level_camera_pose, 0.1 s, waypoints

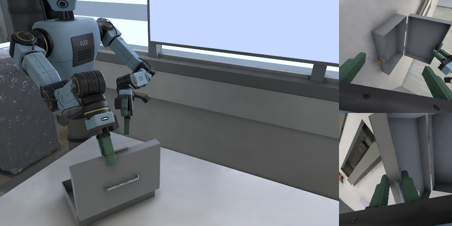R -154 437 622, 27 86 -42, -47 50 73, 24. L -164 504 963, 7 45 -89, 4 -89 -45, 110. Camera 653, 0 43 90, 100 -1 0
R461609405527586458453550573024 L459626491507545411504411455110

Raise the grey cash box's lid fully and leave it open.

R465612401526588460452548573021 L459626491507545411503411455110
